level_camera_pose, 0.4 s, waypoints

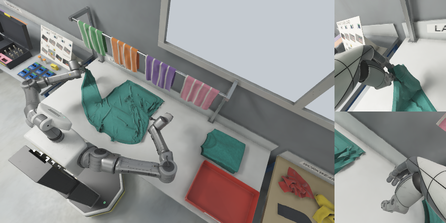R 122 1278 707, 4 100 8, 52 -8 85, 47, tips 13 19 134, 25 82 135, 7 82 135, -11 83 132. L -632 1300 1206, 15 99 8, 40 2 -92, 0, tips 20 -56 130, 29 -67 138, 6 -47 130, -11 -52 131. Base. Camera 1461, 9 84 53, 99 -11 0
R530820427504600508552492585047t500500500i500500500m500500500r500500500 L342825551515599508540502408000t500500500i500500500m500500500r500500500 B500500500

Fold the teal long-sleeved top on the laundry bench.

R531820427503600508553492584047 L359818541526597503546490412000t503472482i491531486m500501499r500499500 B501500500
